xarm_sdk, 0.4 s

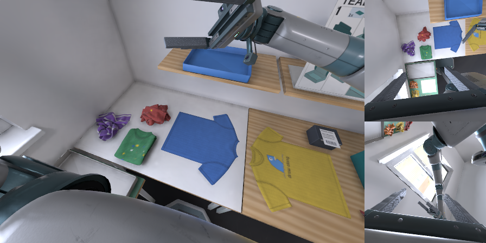R 438 138 1440, -64 76 13, -41 -48 77, 128. L 376 428 1600, 0 0 -100, 0 -100 0, 128. Base. Head 18 52. Camera 127 25 1533, 58 19 -79, 31 -95 0
right.set_servo_cartesian([438.2, 137.8, 1440.1, 80.2, 38.2, -146.1])
right.set_gripper_position(850)
left.set_servo_cartesian([375.5, 428.2, 1600.1, 179.9, 0.1, 0.0])
left.set_gripper_position(850)
base.move(0.0, 0.0, 0.0)
head.move(18.1, 52.1)

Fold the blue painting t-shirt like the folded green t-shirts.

right.set_servo_cartesian([475.2, 129.0, 1385.7, 68.2, 1.6, -155.9])
left.set_servo_cartesian([375.2, 428.2, 1600.0, 179.9, 0.1, 0.0])
base.move(0.1, 0.1, 0.0)
